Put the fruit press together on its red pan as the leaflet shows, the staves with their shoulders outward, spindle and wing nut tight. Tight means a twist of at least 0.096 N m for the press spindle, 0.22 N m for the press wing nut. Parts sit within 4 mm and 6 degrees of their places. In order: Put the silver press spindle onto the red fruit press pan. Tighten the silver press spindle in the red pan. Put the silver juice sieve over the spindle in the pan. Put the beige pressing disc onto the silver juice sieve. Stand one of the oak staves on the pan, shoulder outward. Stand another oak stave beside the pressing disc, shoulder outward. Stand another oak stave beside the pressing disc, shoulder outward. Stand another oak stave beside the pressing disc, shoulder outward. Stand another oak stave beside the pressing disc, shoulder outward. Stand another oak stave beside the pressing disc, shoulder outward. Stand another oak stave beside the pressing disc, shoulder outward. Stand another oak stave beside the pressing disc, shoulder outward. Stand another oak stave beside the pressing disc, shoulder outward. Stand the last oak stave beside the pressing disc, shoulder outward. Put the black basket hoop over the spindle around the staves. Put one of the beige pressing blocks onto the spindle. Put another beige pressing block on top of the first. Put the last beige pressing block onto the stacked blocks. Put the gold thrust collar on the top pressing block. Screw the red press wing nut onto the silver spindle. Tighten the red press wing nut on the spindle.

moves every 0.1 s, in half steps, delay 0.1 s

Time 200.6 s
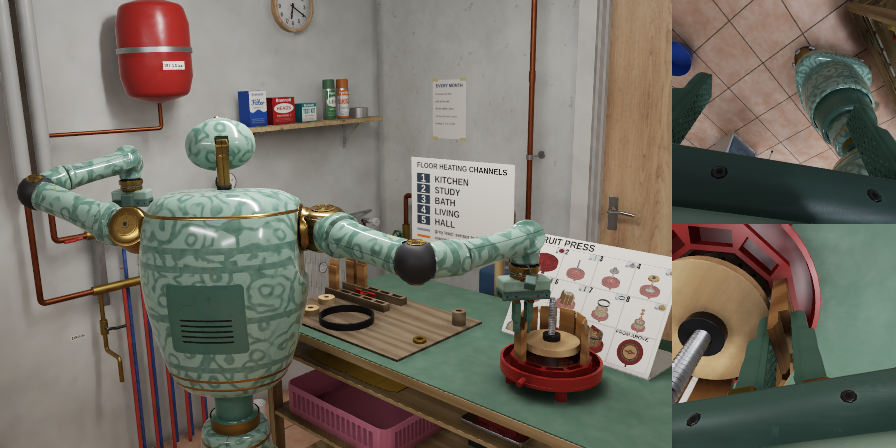C512 R604639605498600498401497488013e541586574 L347601729499600500599501490110e302558675

R502512500500500498500
R504514500
R504516500
hold
hold
R502506500
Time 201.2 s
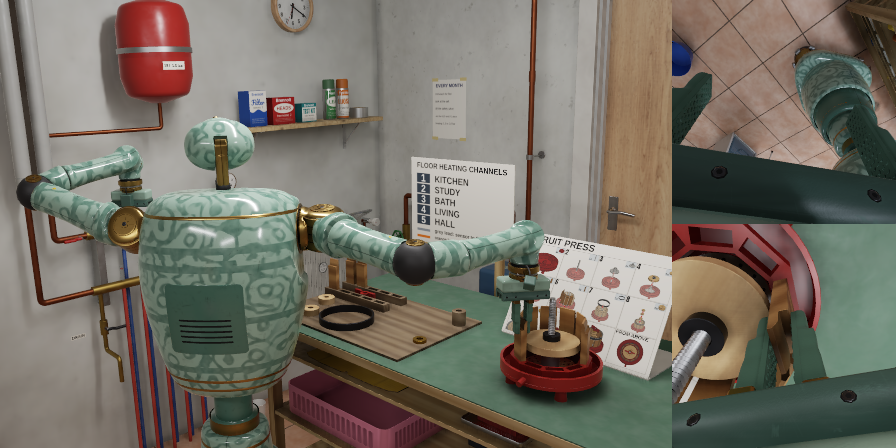C512 R604639605498600498401498488013e541586574 L346601729499600500599500490110e302558675

R502498500
R502488500
R502478502
R502474502
R502478500
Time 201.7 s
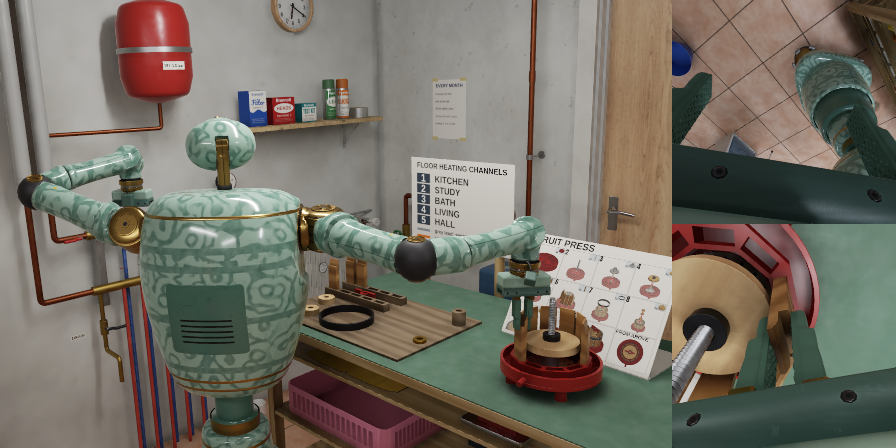C512 R604636605498600498401497488013e541584574 L347601729499600500599501490110e302558675

R502488500
hold
hold
R500462500
R500426500
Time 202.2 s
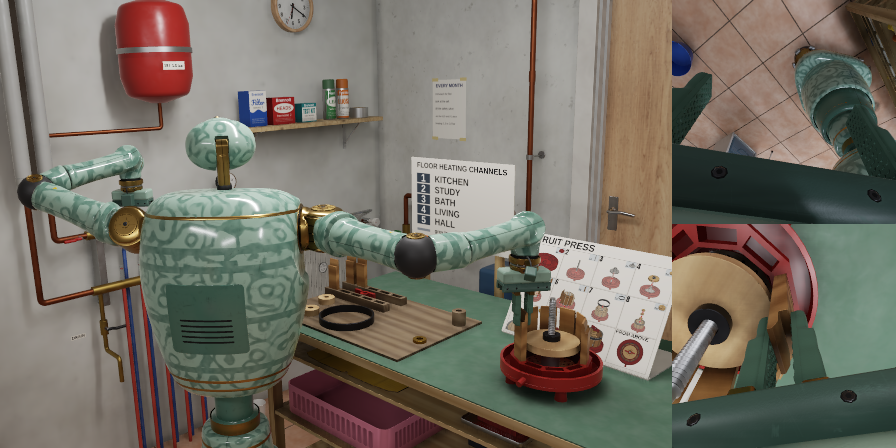C512 R604633605498600498401497488013e541583574 L347601729499600500599501490110e302558675

R500414500e500454502
R498414500e502454506
R498416500e501448508
R498422502e501450510
R498452502
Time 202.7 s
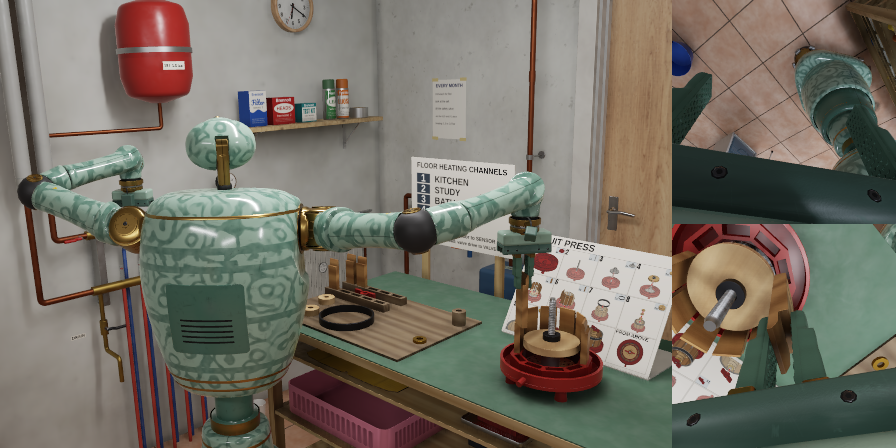C512 R604610605499600498401499488013e541570575 L347601729499600500599501490110e302558675

R500484500
hold
hold
hold
hold
R500532500
